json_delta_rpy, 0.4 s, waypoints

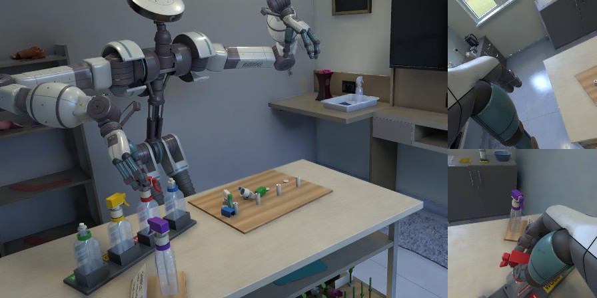R 615 -497 213, 29 32 -90, 72 -70 -1, 17, tips 21 39 153, 33 76 154, 9 78 155. L 544 365 468, 0 0 -100, -100 0 0, 119, tips 21 14 152, 30 -130 154, 6 -130 154. Base. Camera 1637 -1059 656, -72 63 -31, 68 73 -9

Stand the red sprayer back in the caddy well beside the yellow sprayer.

{"right": {"position": {"x": -0.7, "y": -0.5, "z": -10.4}, "grip": 0.02, "thumb": {"thumb_x": 2.9, "thumb_y": 27.2, "thumb_z": -9.2}, "index": {"index_x": -1.6, "index_y": -14.4, "index_z": -4.7}, "middle": {"middle_x": -0.5, "middle_y": -14.9, "middle_z": -6.3}}}
